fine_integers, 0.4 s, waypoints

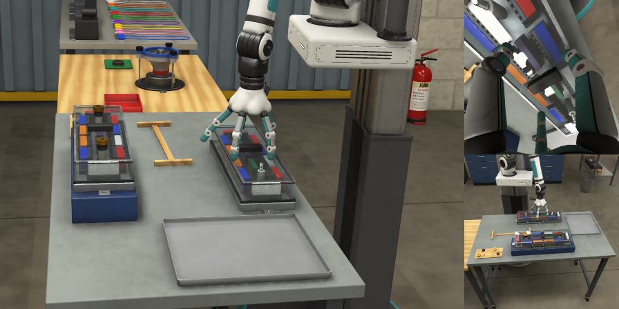R 321 298 940, 1 0 -100, -11 99 0, 138, tips 0 -80 150, 62 -23 152, 45 61 151, -45 60 151, -103 -34 137. Base. Camera 565 2098 1583, -11 -93 -35, -99 10 5
32066,29782,93988,-1736,31226,-36,13786,0,-7998,15013,6245,-2339,15234,4519,6110,15117,-4450,6014,15099,-10319,-3391,13697,0,0,0

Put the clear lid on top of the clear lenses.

31205,29155,93135,-1703,31234,-312,15810,0,-9175,14640,12205,-3847,11911,5419,7410,14617,-5240,7245,14713,-11319,-3691,12896,32,20,3
